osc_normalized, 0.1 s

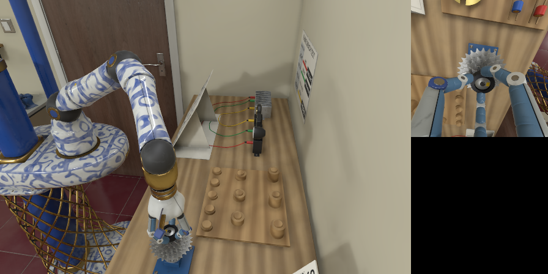R 460 -386 961, 0 2 -100, -85 52 1, 34, tips 0 -21 144, 26 -4 143, -23 17 147. Base. Camera 572 -838 1553, -2 84 -55, 100 0 -3

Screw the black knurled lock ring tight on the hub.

[0.000, 0.000, 0.000, 0.000, 0.000, 0.000, 0.74, 0.000, 0.000, 0.000, 0.000, 0.000, 0.000, 0.006, -0.008, -0.006, 0.000, 0.000, 0.000]
